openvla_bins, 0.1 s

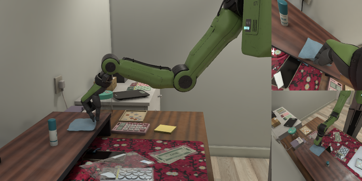R -158 108 1188, 21 96 20, -96 15 25, 0, tips 15 40 125, 17 52 126, 6 45 63, -10 43 56. Camera 1258, -3 -97 -23

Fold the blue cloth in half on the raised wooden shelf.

123 125 128 129 130 121 0 128 128 128 128 128 128 128 128 128 128 128 128
